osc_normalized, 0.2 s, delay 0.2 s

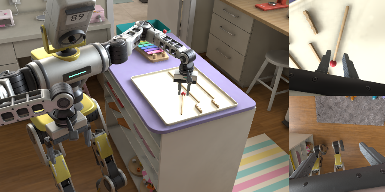R 363 -176 1018, 0 0 -100, 0 -100 0, 110. L 179 533 842, -3 4 -100, -75 -67 0, 30. Base. Camera 1034 -448 1719, -62 53 -58, 63 77 2

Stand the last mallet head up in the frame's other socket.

[0.000, 0.000, 0.000, 0.000, 0.000, 0.000, -1.00, -0.001, 0.000, -0.005, 0.000, 0.000, 0.000, 0.46, 0.000, 0.000, 0.000]
